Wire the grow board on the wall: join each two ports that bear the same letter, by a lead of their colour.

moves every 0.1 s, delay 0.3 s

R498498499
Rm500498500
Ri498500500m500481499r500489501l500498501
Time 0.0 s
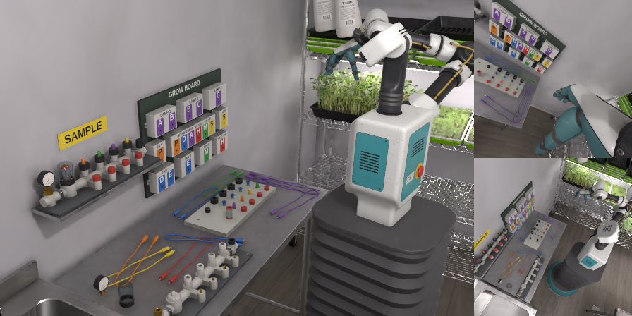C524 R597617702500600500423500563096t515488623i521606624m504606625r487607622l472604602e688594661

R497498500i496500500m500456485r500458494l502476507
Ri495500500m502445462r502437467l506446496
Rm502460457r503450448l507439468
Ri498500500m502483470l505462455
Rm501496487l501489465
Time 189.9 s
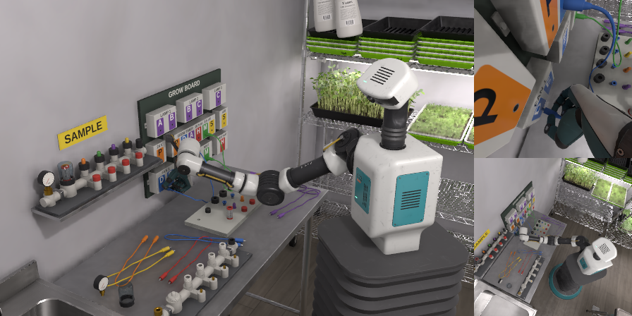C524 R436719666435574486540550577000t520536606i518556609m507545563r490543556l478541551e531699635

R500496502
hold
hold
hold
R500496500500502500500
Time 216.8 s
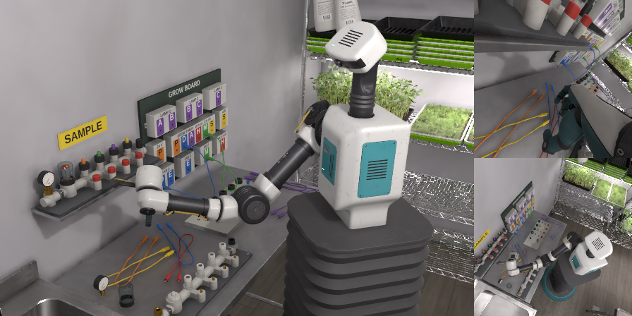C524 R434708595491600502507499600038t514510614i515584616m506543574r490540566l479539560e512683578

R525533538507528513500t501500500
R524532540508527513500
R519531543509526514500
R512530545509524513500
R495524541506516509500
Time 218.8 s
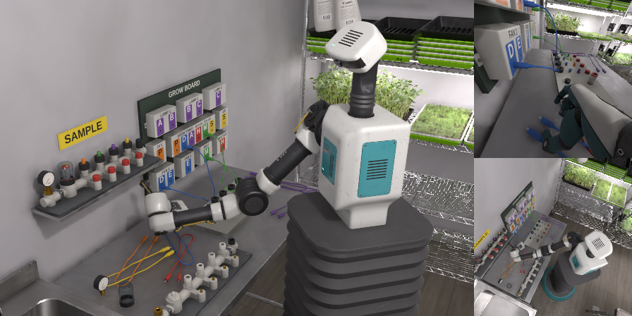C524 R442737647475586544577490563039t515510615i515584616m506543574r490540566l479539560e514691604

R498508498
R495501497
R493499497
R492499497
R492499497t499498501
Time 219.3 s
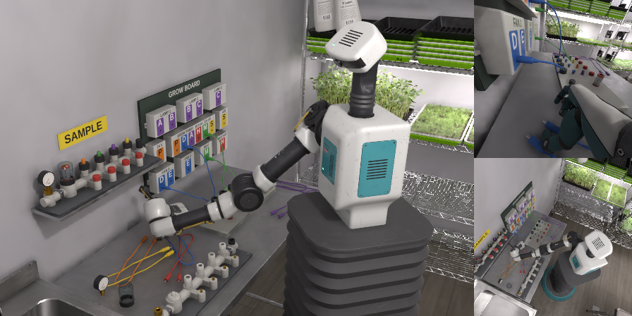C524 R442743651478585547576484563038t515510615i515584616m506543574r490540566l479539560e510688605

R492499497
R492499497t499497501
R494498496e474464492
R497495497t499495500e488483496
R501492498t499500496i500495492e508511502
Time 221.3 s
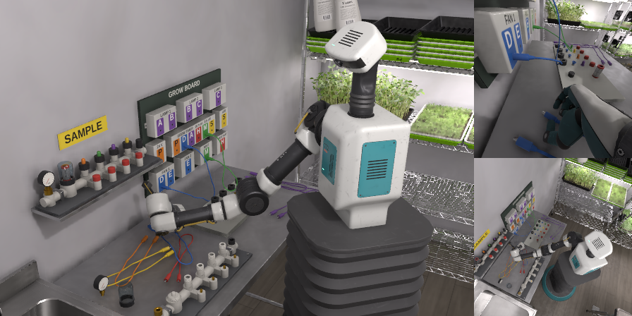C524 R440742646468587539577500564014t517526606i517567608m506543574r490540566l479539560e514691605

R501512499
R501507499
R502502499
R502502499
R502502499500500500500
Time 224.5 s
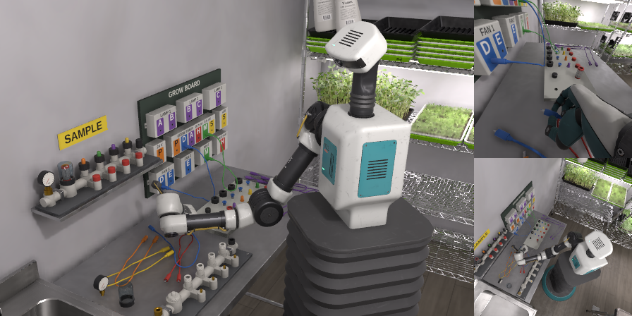C524 R451735633468587538576500565001t517534606i518556608m506544563r490541557l479540552e525699600

R501498499t500503499i501494497r500501499
hold
hold
hold
R501495504500498501500t501505497i502493495r500500501l500500501
R501489509501496503500t501509495i502489493
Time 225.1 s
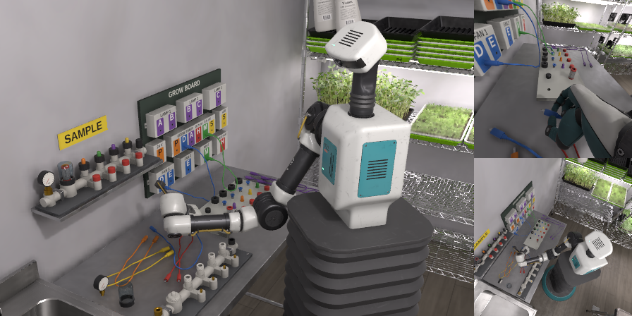C524 R454733630468587538576500564001t517534606i518556608m506545563r490543555l478542550e528700598

R502479518503492505500t501510495i502488493
R504469525504488506500t501511495i502487493
R508463534506486507500i502487493r499501499
R511463540506486507500t502511494
R512470547505488505500t504513493i500487492
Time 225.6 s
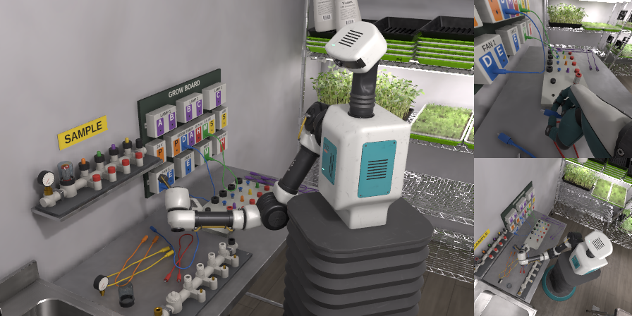C524 R454727635461584537571502571001t517534606i521556608m506545563r490543556l478542551e531702601

R512477552504491503500t504511494i502488493
R511485555502494500500l501500499
R510491555501495498500t502511494
R509497555499496496500
R509504555498497495500
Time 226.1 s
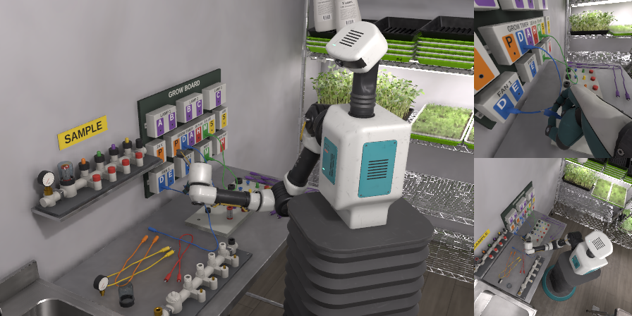C524 R458713659446577534554501584001t518534606i519555608m506545563r489543556l478542551e543704625

R510510554498500495500t501514493i503486491
R511514551498503495500t502516491i504484489
R509512543497504496500t502519489i504481487
R505508535498504497500t503521487i505479485
R499504522t503524485i505477483
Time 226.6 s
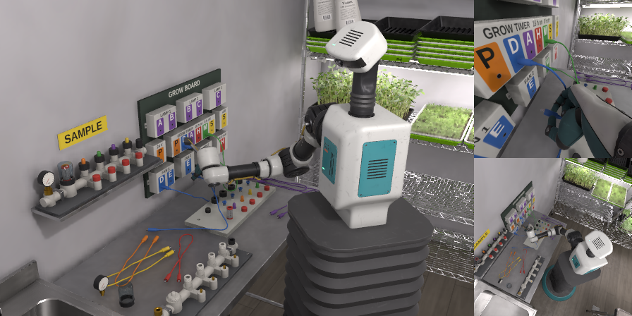C524 R463715688450582529550499586001t517534606i519555608m506545563r489543556l478542551e552686661

R494503512499501499500t503523485
Rt503519489i504481487m500501499r500500499
R498499500t502515492i503484490m500501498r500501498l500501499
Rt502513494i502487492r500501499
Rm501500500
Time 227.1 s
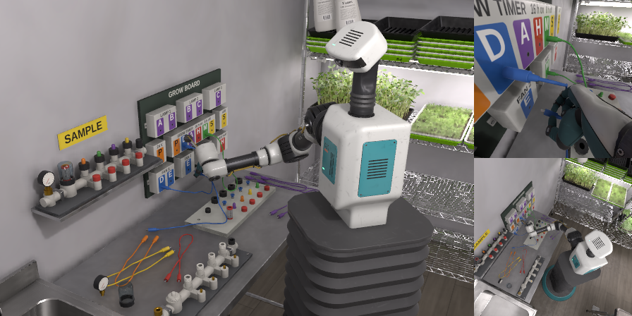C524 R463719702455584529554500584000t517534606i519555609m506545563r489543556l478542550e552676670

Rt502513493m500500501r500500501l500499501
R500499499
R499500500
R498500501
R496501502
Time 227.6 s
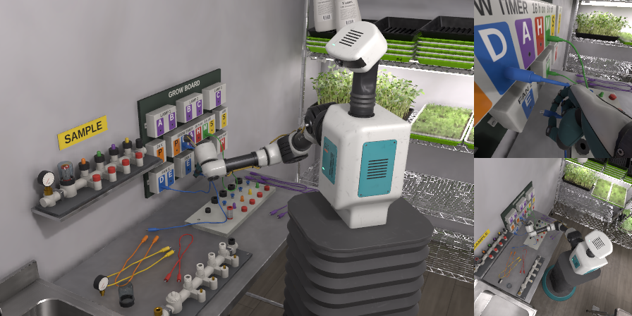C524 R463719702455584529554500584001t516534607i521555609m506546562r490544555l478542550e552677670

R494502504
R493502505
R493502505
R493500504
R494498503
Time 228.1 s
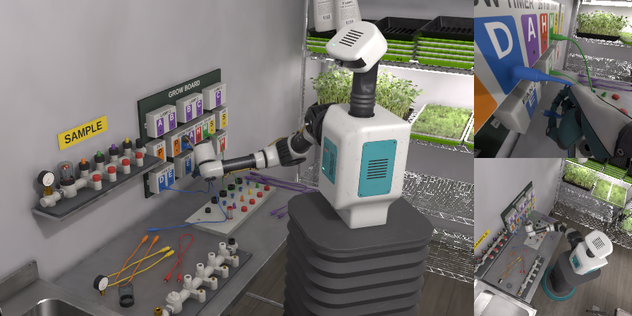C524 R461721704455584529554500584001t516534607i521555609m506546562r490544555l477542551e550679667

R496497501
hold
R499496499t503515492i501485490
R498495499t504518490i502482488
R498495498t505520488i503480486
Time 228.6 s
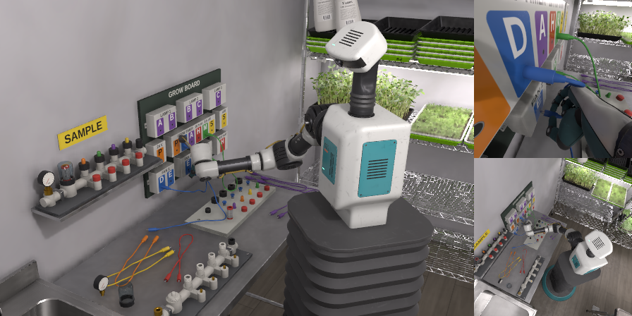C524 R458721705455585529554500584001t516534607i521555609m506546562r490544555l477542551e547681665

R499495498t505522486i504478484
R499495499t505525483i505477481l501500500
R499495499t505526482i506476480
R499496498t505523485i505478483
R499495499t505525482i506476480
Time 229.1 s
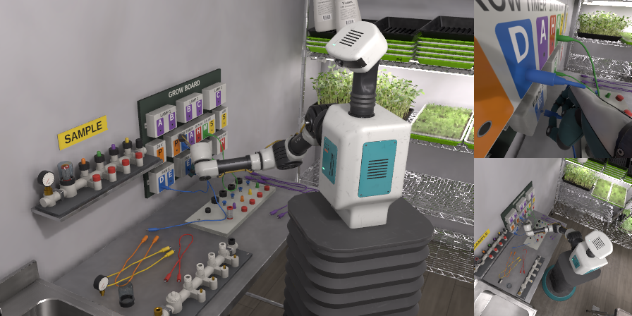C524 R458720705455584529554500584001t516534607i519555609m506546562r490544555l477542551e547681665

R499494499
R499494500
R499495500
R498496500
R498497500
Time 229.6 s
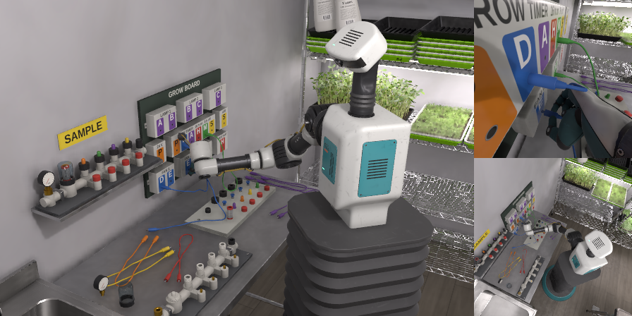C524 R458719705455585529554500584001t516535607i518555609m506546562r490544556l478542551e546680665

hold
hold
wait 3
R499497499501503500500
R498497498501505500500
R497497499500504500500
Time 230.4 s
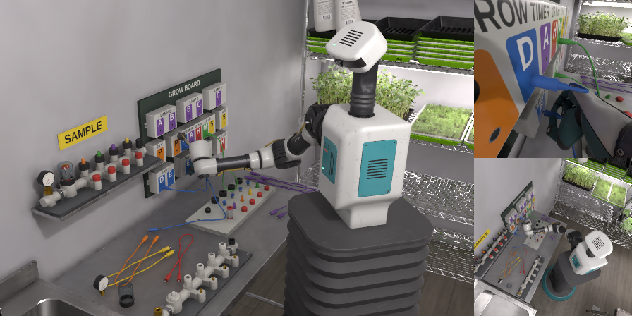C524 R457719706455585529554500584001t515535607i518555609m506546562r490544556l478542551e546680665

R497497500500502501500
hold
hold
hold
hold
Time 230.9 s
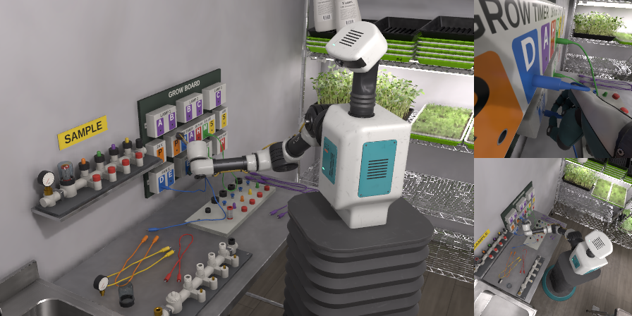C524 R457719705457585531558500581001t515535607i518555609m506546562r490544556l478542551e543682662

R499496500501499500500
R499496500501498500500
R497496501
R495496502500499500500
R493496503
R493497503
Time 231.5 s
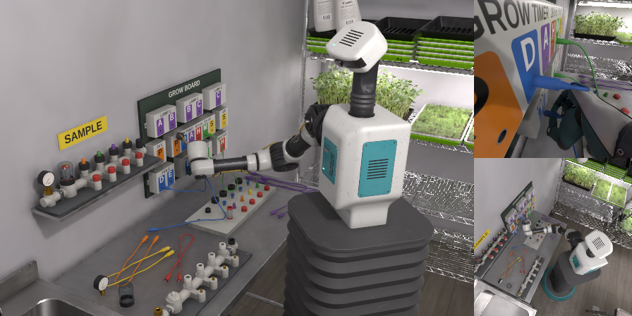C524 R457719706456584531558500582001t515535607i518555609m506546562r490544556l478542551e544682663

R494498502501499502500
R494498502502497503500
R494497503501497500500
R494497503499499498500
R493497502499503498500
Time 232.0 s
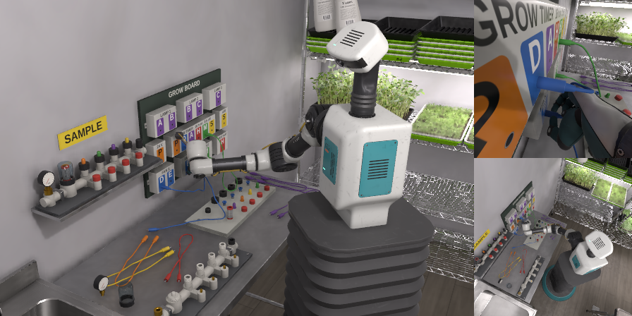C524 R456718706456584530557500582001t514535606i518556609m506546562r490544556l478542551e543682662

R493497501500505500500
R493498501501504502500
R494498501502501503500
R495498502501498501500
R495498502500497499500
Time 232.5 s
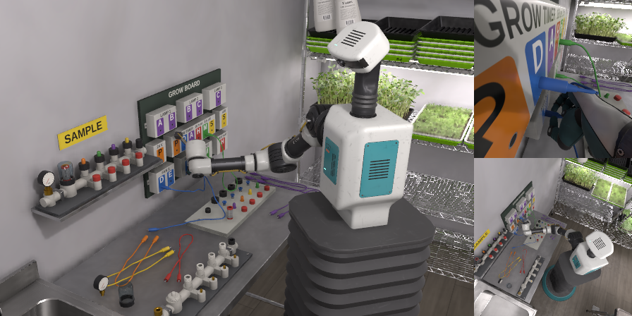C524 R456718706457585531558500581000t514535606i518556610m506546562r490544556l478542551e541683661

R497498501
R499498500
hold
hold
R500498499t507525483r500499500
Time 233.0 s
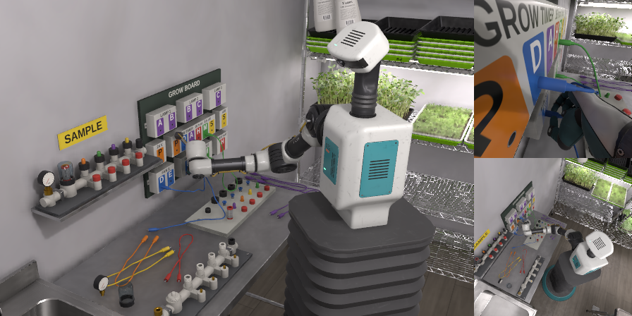C524 R456718706456584531557500582000t514535606i518556610m506546562r490544556l478542551e542682661

R501498499t506519489i505481486m500499503r500498502l500499501
Rt504506496i501496494m500498507r500499504l501498505
Rt503496501i499507498m500498509r500498508l501498508
R503495498t503494501i499509498m500499505r500499505
R507491497t502494502i499508500m500500502
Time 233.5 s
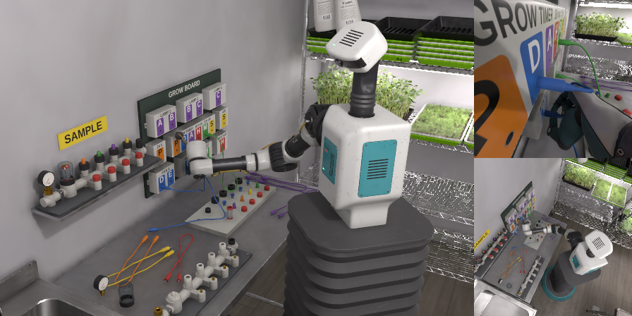C524 R456718706456584531557500582000t515535607i518556610m506545563r490543556l478542551e543682662

R511487494t501497499i500504500m500500502r500500502l500500502
R514484492t500500499i500500501
R516482490i500499500m500500503r500500502
R516482490
R512485492r500499501
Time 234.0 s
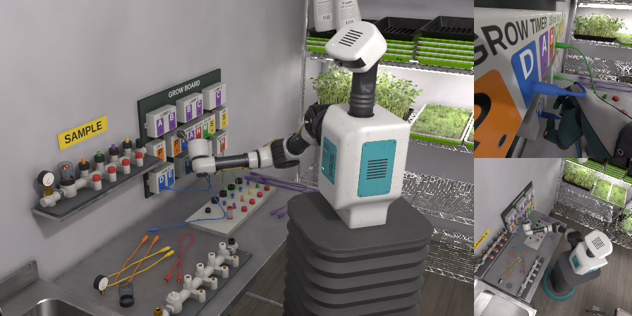C524 R458716705456584531557500582010t518529607i518565607m506543571r490541563l479539559e545679666

R508490495r500499501
R504495497
R501497498
hold
hold
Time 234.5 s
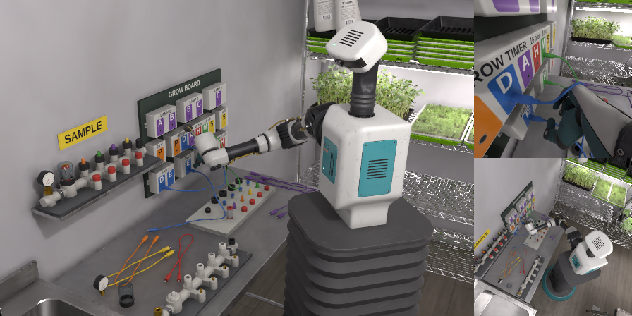C524 R465708702456584531557499582009t518530607i518564608m506543574r490540566l478539560e551664677

hold
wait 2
R499498498
hold
R500499499
hold
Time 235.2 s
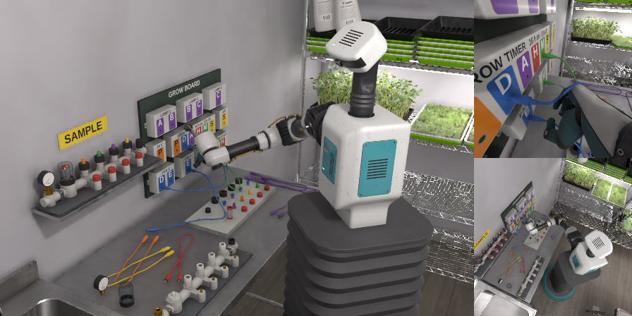C524 R465708701456584531557500582009t518530607i518564608m506543574r490540566l478539560e551663678

R500498498t499497500i499503500
R498498494500499500500
R496498488500497500500
R491497476500495500500i500501500
R487496464500494500500t500499500
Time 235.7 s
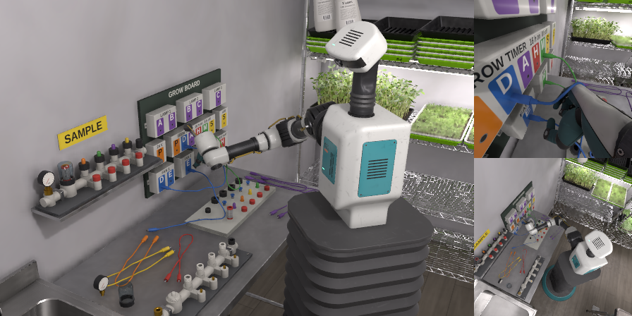C524 R465708701456584531557500582011t517528607i517566608m506543574r490540566l478539560e551664677

R484496451500491500500
R483497442500488500500
R485498439500485501500
R486501439500482501500
R486510443500478500500
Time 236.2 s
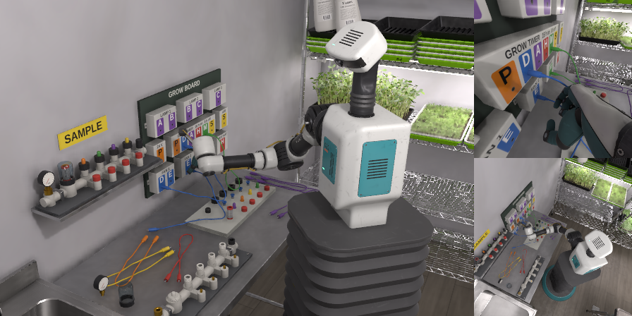C524 R459707684453584525547500588014t517526607i517568608m506543574r490540566l478539560e548681665

R484520447500475499500
R481531455500473498500
R479539464500473497500
R479541479500478498500
R481537494500485499500
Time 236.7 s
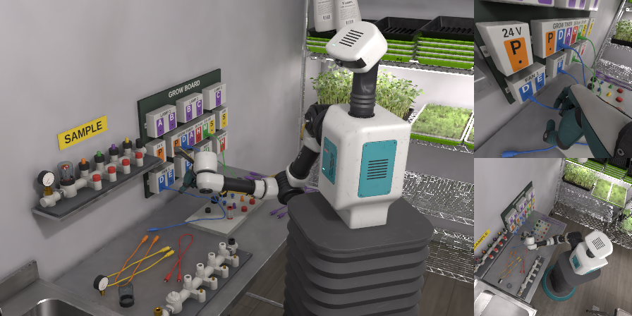C524 R451713654448585506512500599014t517526607i517568608m506543574r490540566l478539560e547700638

R486527503500492500500
R492517505500496500500
R497507503
hold
hold
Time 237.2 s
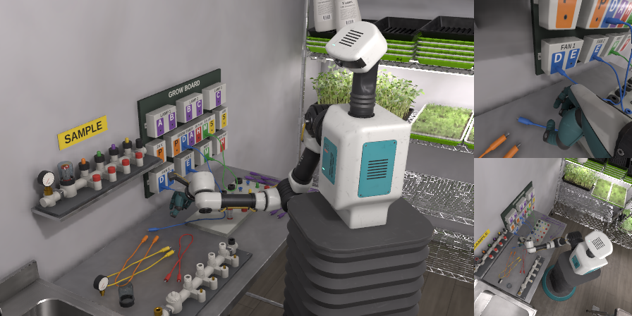C524 R441731646451587491482500598014t517526607i517568608m506543574r490540566l478539560e549704631

R497500498
R491502495500499500500
R483505491
R478508489500498500500
R475510487
R476514487500498500500
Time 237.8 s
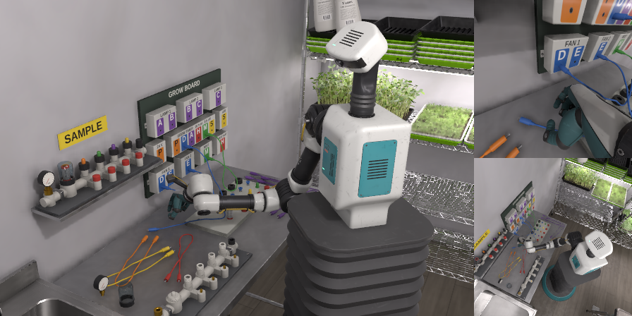C524 R439733646451587491481500598014t517526607i517568608m506543574r490540566l478539560e547704630

R483519490
R491523494
R497519497
R500512499500500501500
R501505500
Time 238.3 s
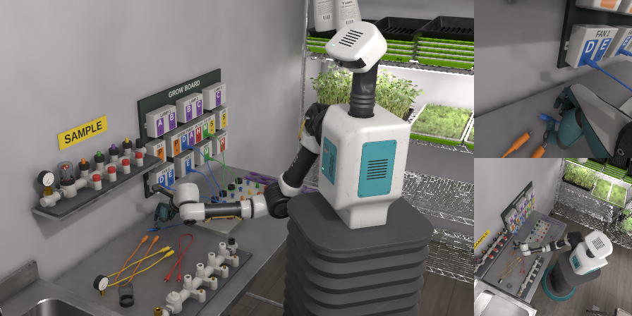C524 R427741640452587489478500598014t517526607i517568608m506543574r490540566l478539560e537703620

hold
hold
Rt500505500i500495500
hold
hold
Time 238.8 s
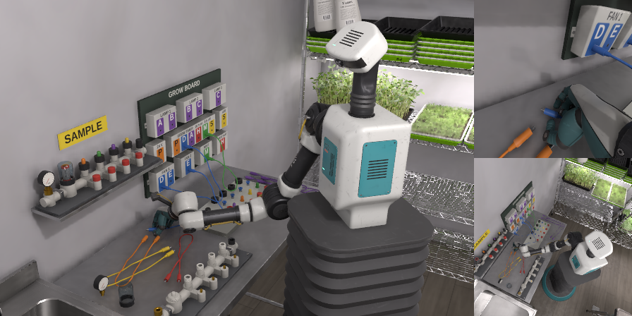C524 R426747640451586489478500597014t517526606i517568608m506543574r490540566l478539560e536703619

Ri501495500
hold
Rt500502500i501495500
Rt499503500i500495500
hold
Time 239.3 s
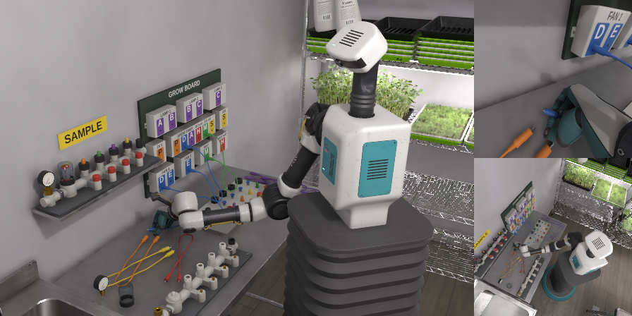C524 R426747640451586489478500597007t518531606i518562607m506543574r490540566l478539560e536703619

Rt500501500i500498500
Rt500506497i501494497m500500498r500501498l501500498
Rt501511495i502490494m500500497r500500497
Rt501512495i502489494m500500497r500500497l501500497
Rt501511495m500500497r500500497
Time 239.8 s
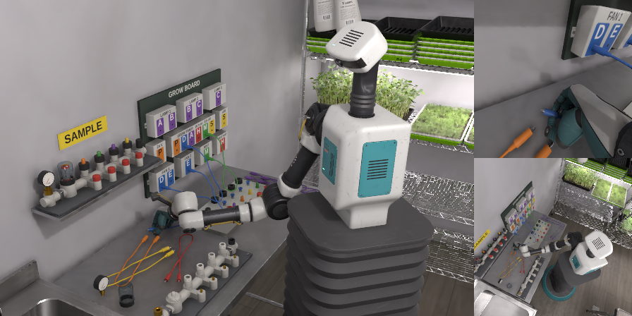C524 R426747640451586489478500597003t518533606i518558608m506543574r490540566l478539560e536703619

R502496499m500500497r500500497l501500498
R502491499t501511495i502489495m500500497r500500497l500500498
R501486500t501510495i502490495m500500497r500500497l500500498
R501483499t500506497i501493497m500500497l500500498
R505478497t500505498i501494498m500500497r500501497l500501498
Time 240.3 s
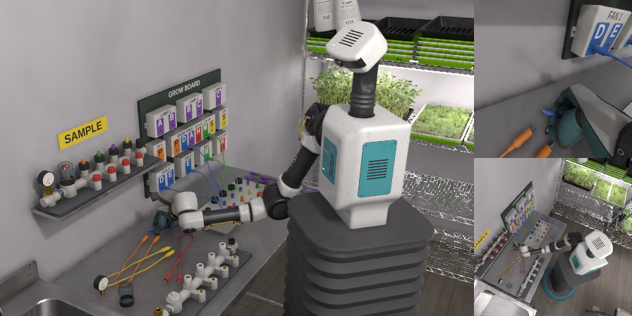C524 R426747640451587489478500597000t518535606i519556607m506543569r490540562l479539556e536703619

R510473494m500500497l500501498
R512472493i501494497m500501498l500501498
R512474494t501506497r500501499
R509479495m500502499l500501499
R505486496m500501499r499501499
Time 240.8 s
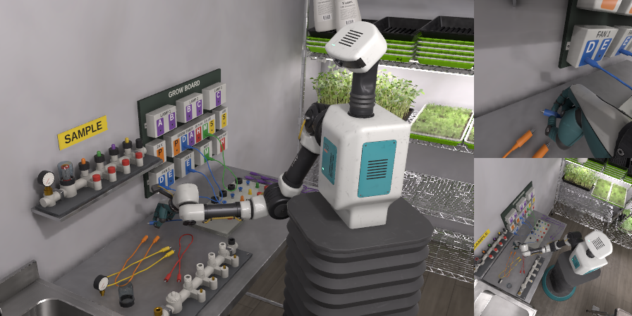C524 R428738639451587489478500598001t517534606i518557609m506543564r490541558l479540553e538704620

Rr499501499
R501497499r499502499
hold
hold
hold
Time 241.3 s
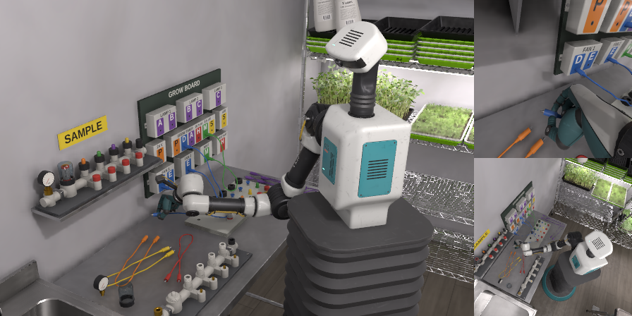C524 R432729637451587489478500598002t518534606i518557609m506545562r490542556l478542551e540704621

R503496499499502501500t501507497i502493496m500500501
R505493499497506502500t501511495i502489494r500500501
R509487500495511503500t501512494i502488493
R513482501492515505500
R519476503490521507500t502513494r500500499
R523471507489525509500m500500499
